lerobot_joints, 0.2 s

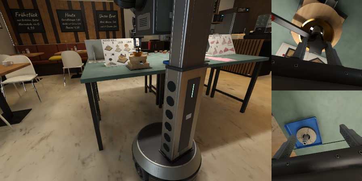R joints 121 45 -121 118 -73 15 -98, 467 -326 1032, 0 0 -100, 97 -22 0, 110. L joints 117 -12 -127 96 -46 22 -160, 467 -37 971, 0 0 -100, -4 100 0, 44. Torso joints 755. Base. Camera -562 578 1049, 80 -45 -40, -50 -86 -4
{"right_j1.pos": 120.8, "right_j2.pos": 44.8, "right_j3.pos": -121.2, "right_j4.pos": 117.7, "right_j5.pos": -72.8, "right_j6.pos": 15.0, "right_j7.pos": -97.9, "right_grip.pos": 100, "left_j1.pos": 117.0, "left_j2.pos": -11.9, "left_j3.pos": -126.6, "left_j4.pos": 95.9, "left_j5.pos": -45.6, "left_j6.pos": 22.2, "left_j7.pos": -159.5, "left_grip.pos": 40, "t1.pos": 755.5, "forward.pos": 0.0, "left.pos": 0.0, "turn_left.pos": 0.0}

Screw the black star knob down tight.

{"right_j1.pos": 120.8, "right_j2.pos": 44.8, "right_j3.pos": -121.2, "right_j4.pos": 117.6, "right_j5.pos": -72.7, "right_j6.pos": 15.0, "right_j7.pos": -97.9, "right_grip.pos": 100, "left_j1.pos": 116.9, "left_j2.pos": -11.8, "left_j3.pos": -126.7, "left_j4.pos": 95.8, "left_j5.pos": -45.6, "left_j6.pos": 22.3, "left_j7.pos": -159.7, "left_grip.pos": 52, "t1.pos": 755.5, "forward.pos": 0.0, "left.pos": 0.0, "turn_left.pos": 0.0}
